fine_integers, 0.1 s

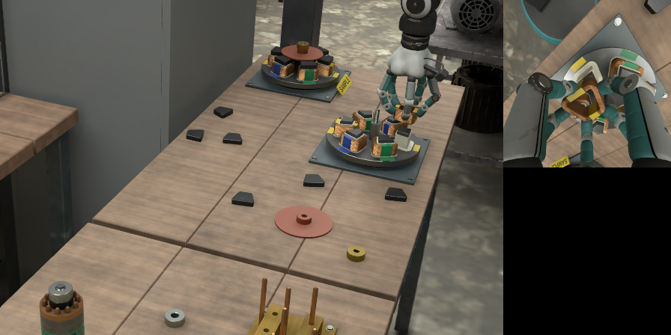R 387 -67 981, -2 -1 -100, 99 -10 -2, 47, tips 0 -34 145, 33 -10 145, 18 24 144, -18 24 144, -32 -9 145. Base. Camera 219 1644 1707, 26 -84 -47, -94 -32 6
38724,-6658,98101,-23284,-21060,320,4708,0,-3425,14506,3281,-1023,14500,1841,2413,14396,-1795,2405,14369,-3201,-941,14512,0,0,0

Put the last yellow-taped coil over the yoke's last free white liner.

38373,-5544,96621,-22275,-21961,245,3216,0,-2248,14014,1577,-966,13803,1111,1549,13912,-1035,1606,13890,-1454,-969,13815,4,3,0
